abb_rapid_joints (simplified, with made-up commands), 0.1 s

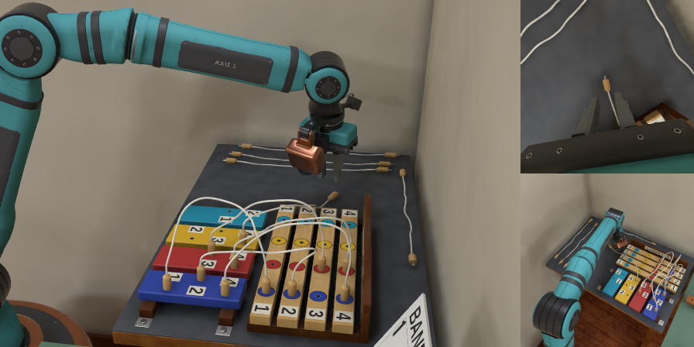R joints 27 17 86 8 71 124, 776 -328 71, 16 8 -98, 44 -90 0, 27. Base. Camera 45 -1278 642, 46 78 -43, 86 -51 0
MoveAbsJ [26.9,16.8,86.4,8.5,70.6,124.3], v10, fine, tool0;
g_MoveTo 26.6;
Set_base [0.0,0.0,0.0];

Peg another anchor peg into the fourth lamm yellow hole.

MoveAbsJ [26.2,17.9,87.9,8.6,67.9,124.6], v150, fine, tool0;
